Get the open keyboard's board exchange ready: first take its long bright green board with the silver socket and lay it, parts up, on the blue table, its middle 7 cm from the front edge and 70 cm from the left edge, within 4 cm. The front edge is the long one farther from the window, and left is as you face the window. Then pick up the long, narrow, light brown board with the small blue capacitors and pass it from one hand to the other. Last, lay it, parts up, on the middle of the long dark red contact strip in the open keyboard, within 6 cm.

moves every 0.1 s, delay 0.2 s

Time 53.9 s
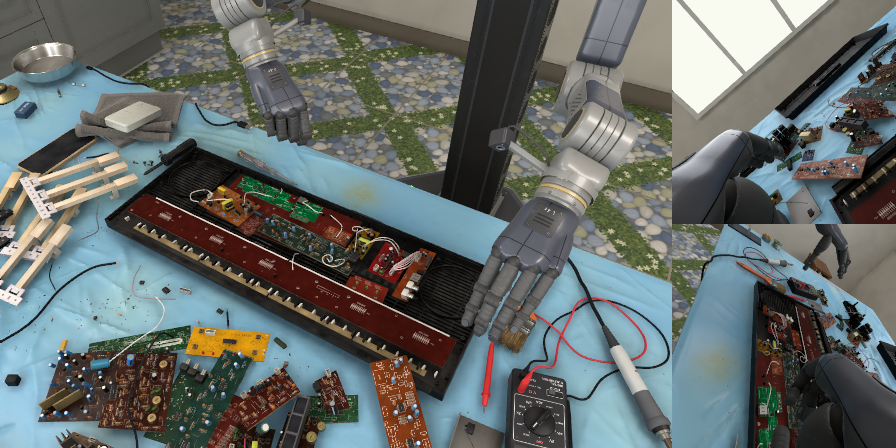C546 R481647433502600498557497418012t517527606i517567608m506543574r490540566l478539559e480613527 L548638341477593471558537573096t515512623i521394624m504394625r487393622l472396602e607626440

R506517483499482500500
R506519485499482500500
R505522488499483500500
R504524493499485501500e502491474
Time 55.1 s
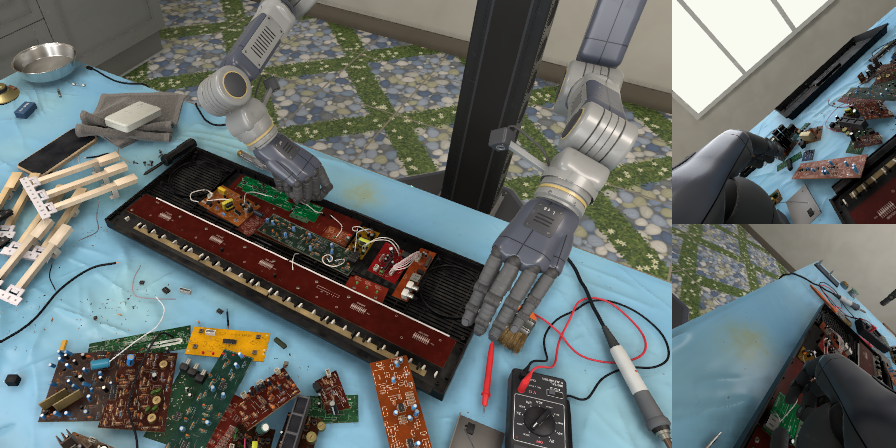C546 R485669421503600498592496461014t517526606i517568608m506543574r490540566l478539559e481606500 L548638341477593471558537573096t515512623i521394624m504394625r487393622l472396602e607626440

R501499501500499500500
hold
L501499501
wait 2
R501500501
R500501503
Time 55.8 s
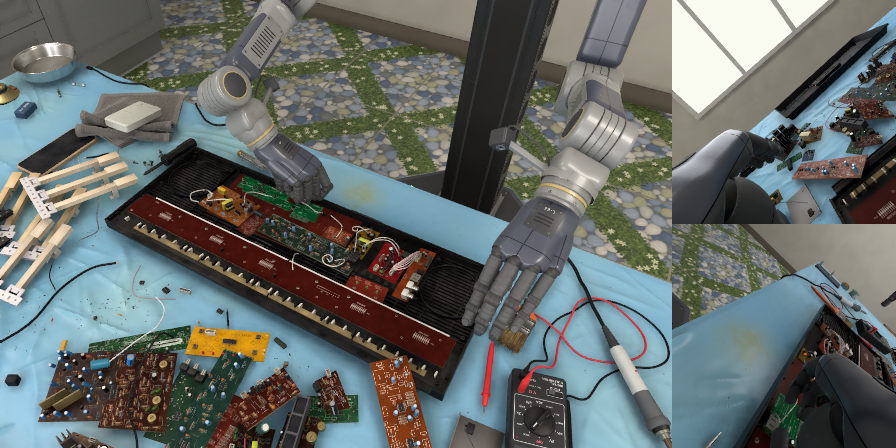C546 R485669421504600499592496461014t517526606i517568608m506543574r490540566l478539559e481606500 L548638341477593471558537573096t515512623i521394624m504394625r487393622l472396602e608626440

R500503504
R500504504500501501500
R501504502
R501504501500500500500
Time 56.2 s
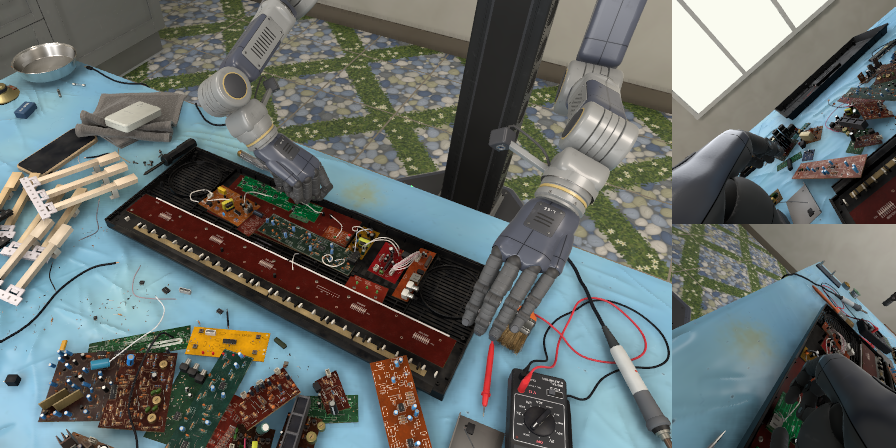C546 R485670422503600499592496461014t517526606i517568608m506543574r490540566l478539559e481606501 L548638341477593471558537573096t515512623i521394624m504394625r487393622l472396602e608626440

R500505501
R501505501
R501505501
R501505501
